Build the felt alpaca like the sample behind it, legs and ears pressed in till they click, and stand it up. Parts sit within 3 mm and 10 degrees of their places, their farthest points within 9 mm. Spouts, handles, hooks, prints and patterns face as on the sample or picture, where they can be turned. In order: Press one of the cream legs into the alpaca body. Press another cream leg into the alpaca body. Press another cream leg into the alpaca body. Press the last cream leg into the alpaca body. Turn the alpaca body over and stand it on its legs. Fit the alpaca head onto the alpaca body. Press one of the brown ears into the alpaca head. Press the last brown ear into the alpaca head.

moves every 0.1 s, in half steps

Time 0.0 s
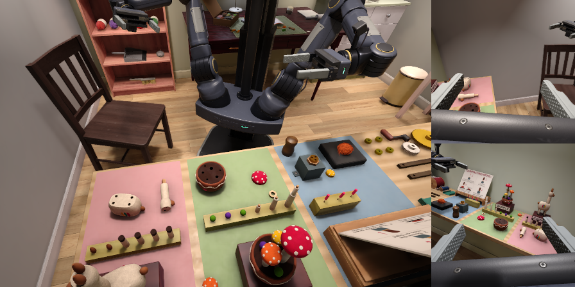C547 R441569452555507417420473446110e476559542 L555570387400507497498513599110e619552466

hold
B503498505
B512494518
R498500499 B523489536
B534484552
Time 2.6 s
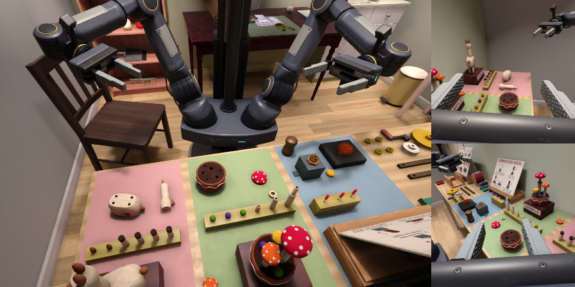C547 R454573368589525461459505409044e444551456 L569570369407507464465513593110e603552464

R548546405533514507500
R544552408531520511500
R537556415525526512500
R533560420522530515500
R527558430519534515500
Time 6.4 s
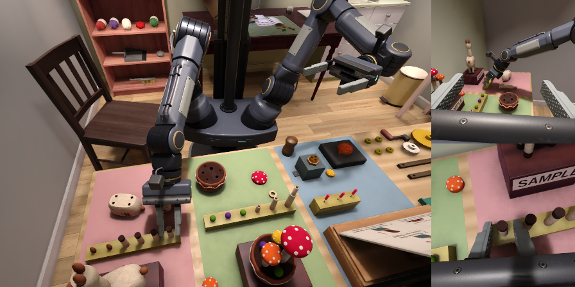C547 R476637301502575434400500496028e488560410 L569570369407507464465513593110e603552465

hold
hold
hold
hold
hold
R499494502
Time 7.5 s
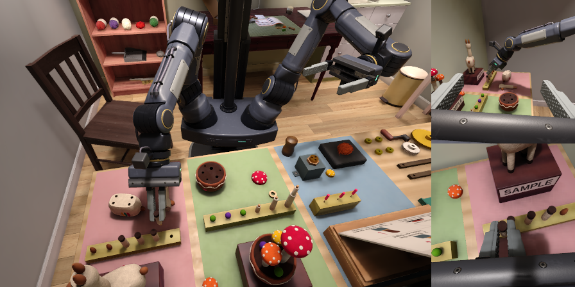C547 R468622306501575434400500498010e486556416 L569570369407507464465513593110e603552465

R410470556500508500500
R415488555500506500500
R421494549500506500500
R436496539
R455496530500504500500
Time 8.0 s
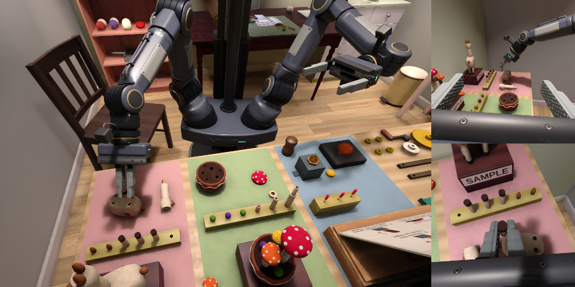C547 R448620318498575434400500503010e475551426 L569570369407507464465513593110e603552464

R477498516
hold
hold
hold
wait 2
R500514500
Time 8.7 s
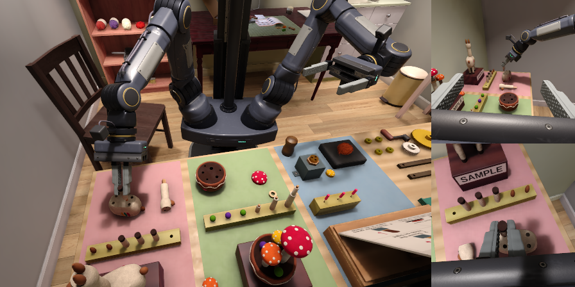C547 R447620319498575434400500504010e473550427 L569570369407507464465513593110e603552464

R501528498
R502532501
R501526503
R501524503500498500500
R499522502
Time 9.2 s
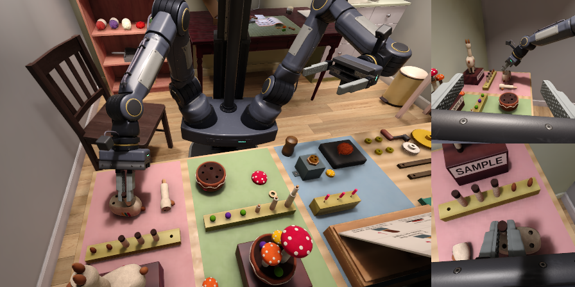C547 R447628319498575434400500503010e472551425 L569570369407507464465513593110e603552464

R499522502
R498522503
R499524502
R499520502
R499504502
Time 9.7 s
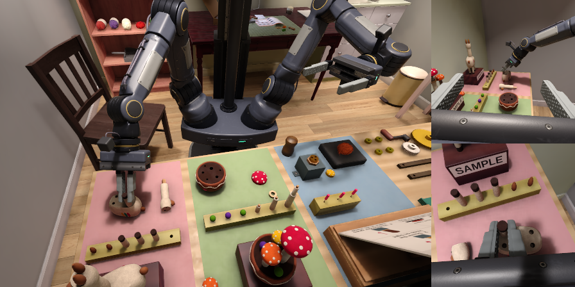C547 R447628319498574433400500503012e471551424 L569570369407507464465513593110e603552464

R499488502
R499486502
R499488502
hold
hold
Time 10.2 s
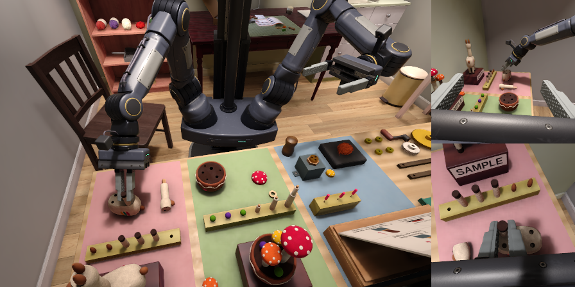C547 R447627319498575434400500503012e472551425 L569570369407507464465513593110e603552464

hold
hold
R499504502
R499510502500500500516
R499510502
hold
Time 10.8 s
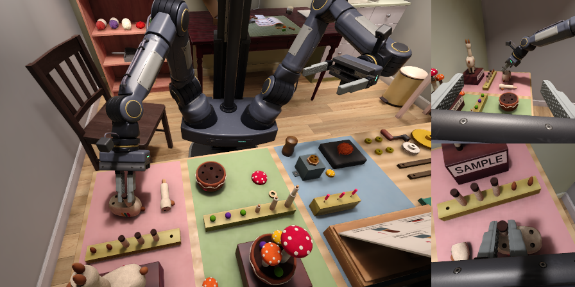C547 R447628318498575434400500503020e472551424 L569570369407507464465513593110e603552464

hold
hold
hold
R501494503
R501470503
R502442501
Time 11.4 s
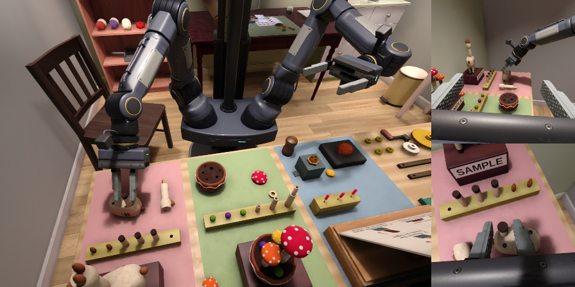C547 R447625319498575434400500503028e472551425 L569570369407507464465513593110e603552464

R515428490500502500500
R534440478503504499500
R555488465504506500500
R564536456504508500500
R565560455504508500500
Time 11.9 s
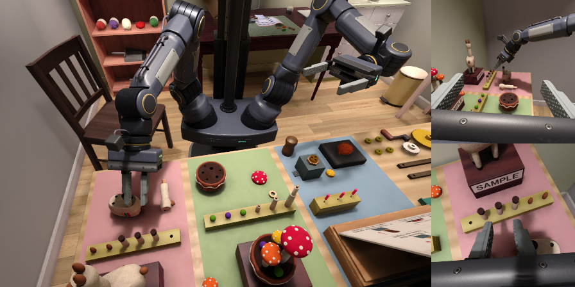C547 R458621311495577437400500508028e483553421 L569570369407507464465513593110e603552464

R560558461505506499500
R547544471503504499500
R533532480501504498500e537526473
R515514490
hold
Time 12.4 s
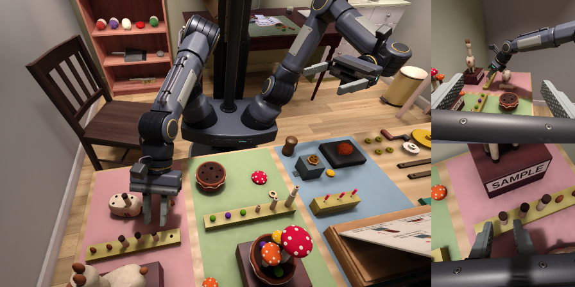C547 R468630304493579439401500512028e494560412 L569570369407507464465513593110e603552465

R499498502500500500500
hold
R498502499
R496514491
R496530479
R495534476
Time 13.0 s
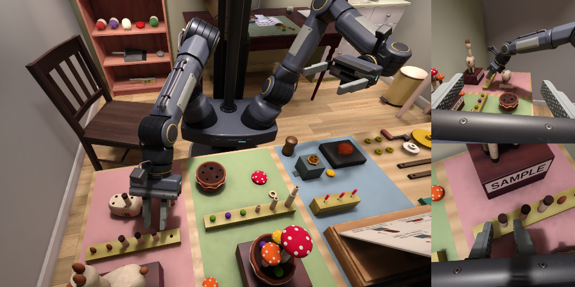C547 R467633302493579439401500511028e494562409 L569570369407507464465513593110e603552465

R496530479
R497516489
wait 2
R499498502500500500472
R499498502
hold
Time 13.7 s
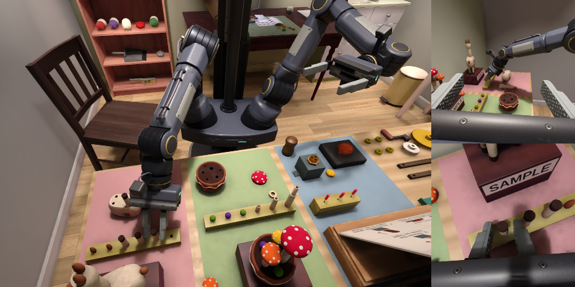C547 R467637299493579439401500512028e493565405 L569570369407507464465513593110e603552465

hold
hold
hold
R499494502
R498468503
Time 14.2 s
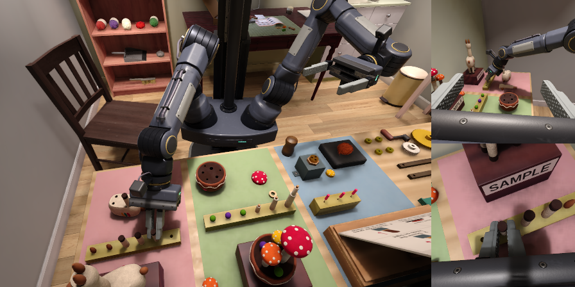C547 R467637299493579439401500512010e493565406 L569570369407507464465513593110e603552465

R494436506
R484414521500498500500
R471408539500496500500
R453420561500494500500
R440438576500492500500
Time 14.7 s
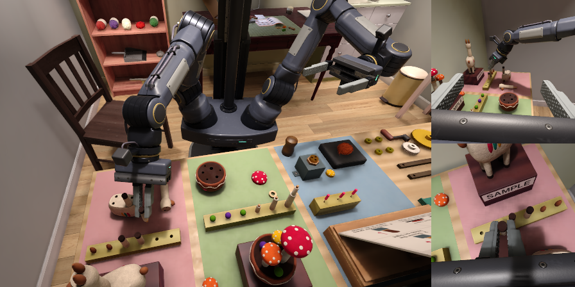C547 R461617306495579439400500509010e489557416 L569570369407507464465513593110e603552465

R436460579500492500500
R442476573500494500500
R454488559502496501500
R465494544502496501500
R482498524
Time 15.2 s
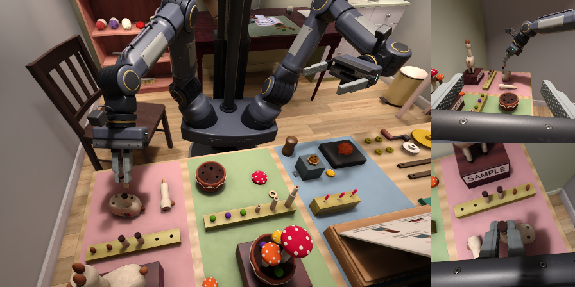C547 R448611323498579439400500503010e477550430 L569570369407507464465513593110e603552464

hold
hold
hold
R499524502
R499548502498500499500
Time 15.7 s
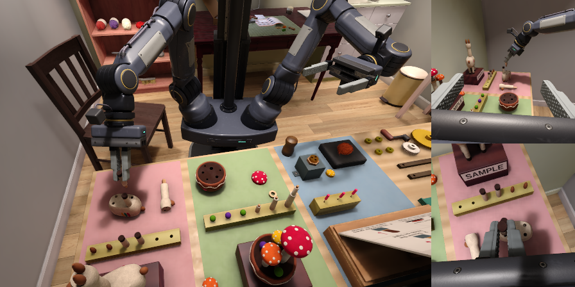C547 R447613324498579439400500503010e476549431 L569570369407507464465513593110e603552464

R499560502
R499552502
R501540503
R501530503
R501524503
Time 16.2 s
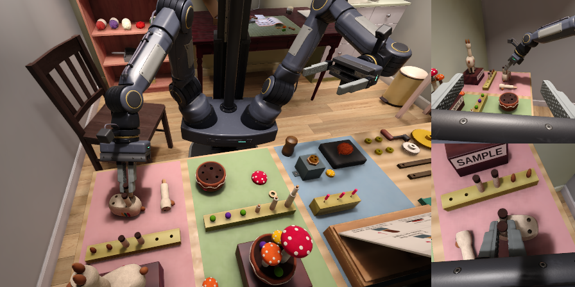C547 R447626324498579438400500503011e475550428 L569570369407507464465513593110e603552464

R499522502
R499522502
R499520502
R501522503
R501518503
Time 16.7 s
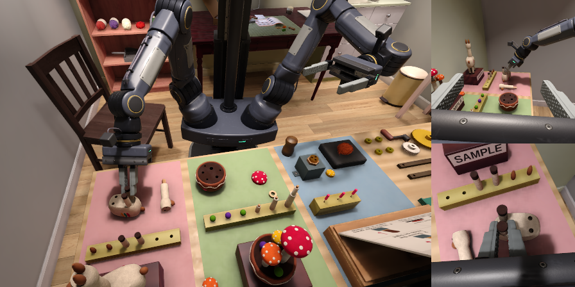C547 R447628324498578437400500503012e474550427 L569570369407507464465513593110e603552464

R501502503
R501488503
R499484502
R499486502
hold
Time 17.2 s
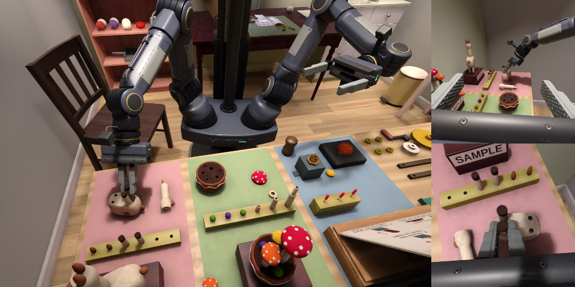C547 R447627324498579439400500503012e475551427 L569570369407507464465513593110e603552464

hold
hold
hold
R499506502
R499512502500500500516
hold
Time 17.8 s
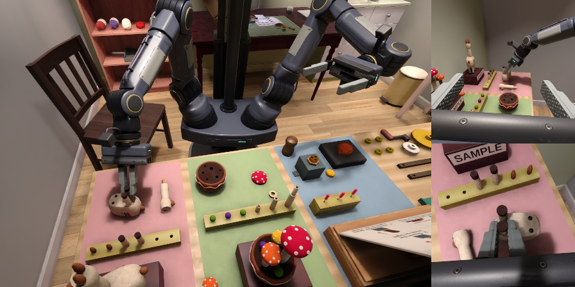C547 R447628324498579439400500503012e475551427 L569570369407507464465513593110e603552465

hold
hold
hold
R499500502
R499496502
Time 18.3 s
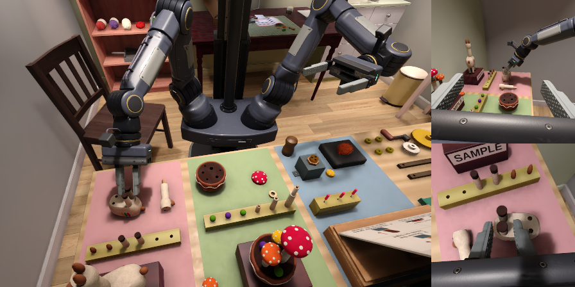C547 R447628324498579439400500503028e474551427 L569570369407507464465513593110e603552465

R499472502
R499448497
R500444477504498500500
R501464450513498501500
R511500430521498500500
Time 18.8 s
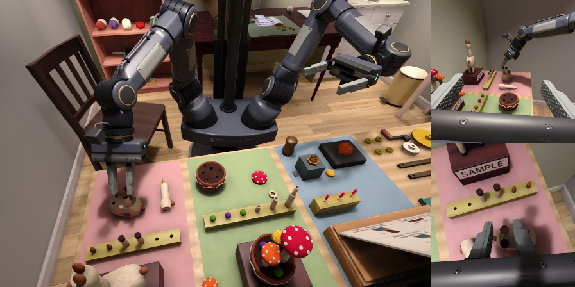C547 R447619317498583444400500502028e477552423 L569570369407507464465513593110e603552464

R525530424522496499500
R535542435519496499500
R542538448516498500500
R539528465513498501500
R530520476510498499500
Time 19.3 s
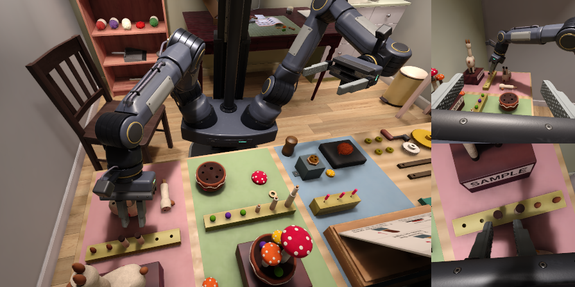C547 R457628302500591458400500500028e483566401 L569570369407507464465513593110e603552465

R514508487
hold
R499498502500500500500
hold
hold
R499516495
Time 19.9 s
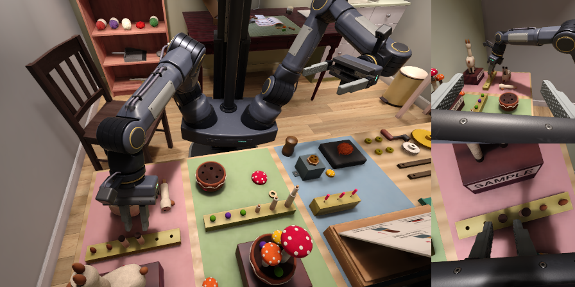C547 R458629301500591459400500499028e484568399 L569570369407507464465513593110e603552465

R499534486
R498542483
R499534486
R500518493
hold
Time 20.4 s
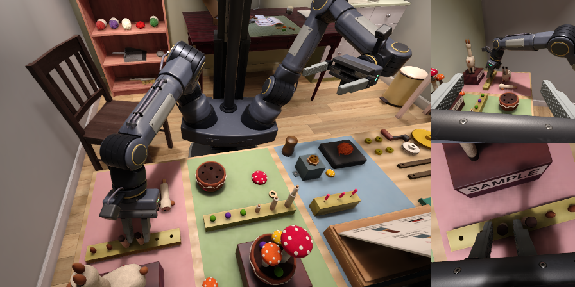C547 R458637298500591459400500499028e483572395 L569570369407507464465513593110e603552465

hold
R501498503500500500472
hold
hold
hold
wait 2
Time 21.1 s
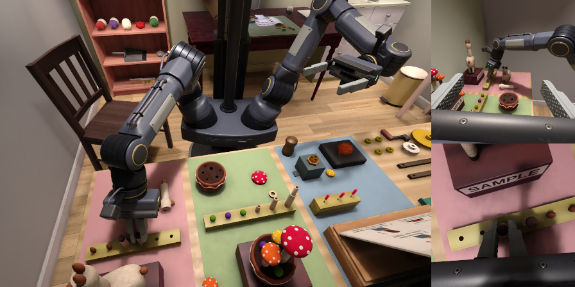C547 R458637298500591459400500499011e484572395 L569570369407507464465513593110e603552465

hold
hold
R499494502
R498468503
R494438506
R482416520
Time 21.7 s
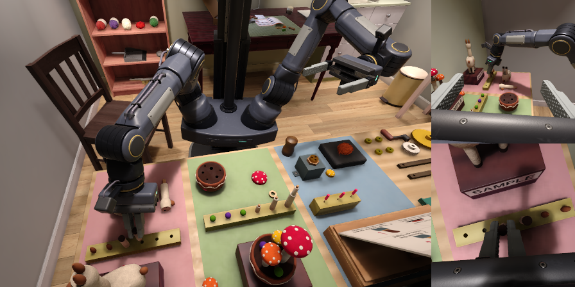C547 R457629298500591459400500499010e483571396 L569570369407507464465513593110e603552465

R466408536500502500500
R447420555
R433438568500502500500
R431460571500504500500
R435476569
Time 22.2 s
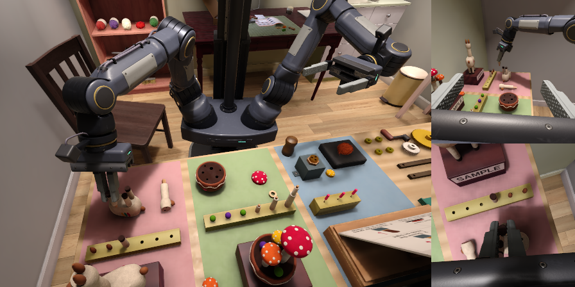C547 R443613313499591459400500502010e476561407 L569570369407507464465513593110e603552465

R447488555
R464494539
R479498520502502501500
R493498508
hold
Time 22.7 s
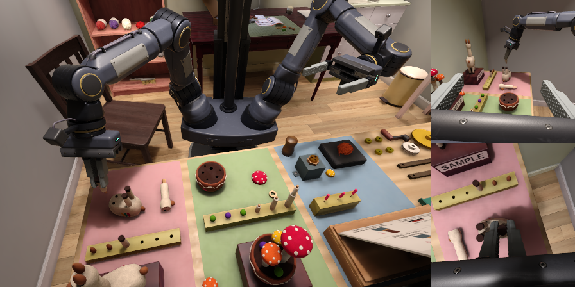C547 R436612320499591459400500503010e473557413 L569570369407507464465513593110e603552465

hold
R500524500497498498500
R500548500494498499500
R500560500
R502552501e508504491
